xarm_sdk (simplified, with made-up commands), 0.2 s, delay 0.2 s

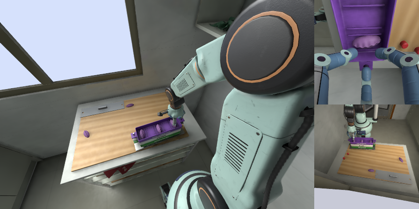R 360 -40 984, 5 -14 -99, 87 -49 11, 35, tips 0 -26 146, 21 12 146, -23 13 146. Base. Camera 44 185 1552, 62 -21 -76, -32 -95 0
arm.set_servo_cartesian([360.3, -40.0, 984.1, 173.5, 5.5, 60.1])
arm.set_gripper_position(209)
arm.move_thumb(0.0, -25.8, 146.1)
arm.move_index(21.5, 12.4, 146.2)
arm.move_middle(-22.6, 12.5, 146.0)
base.move(0.0, 0.0, 0.0)

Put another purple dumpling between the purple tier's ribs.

arm.set_servo_cartesian([360.5, -39.8, 986.8, 175.0, 7.0, 77.7])
arm.move_thumb(0.0, -25.9, 146.1)
arm.move_index(21.4, 12.2, 146.3)
arm.move_middle(-22.4, 13.1, 146.0)
base.move(0.0, 0.1, 0.0)
